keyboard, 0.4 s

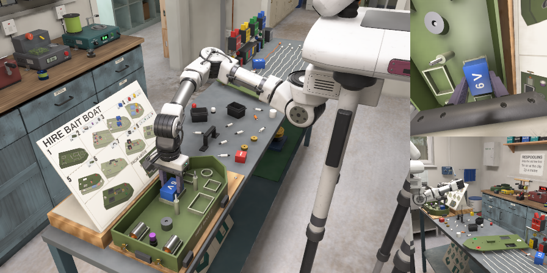R -119 726 827, -1 100 0, -89 -1 45, 47. Base. Camera 790, -1 55 84, 100 2 0

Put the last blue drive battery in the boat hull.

> z15
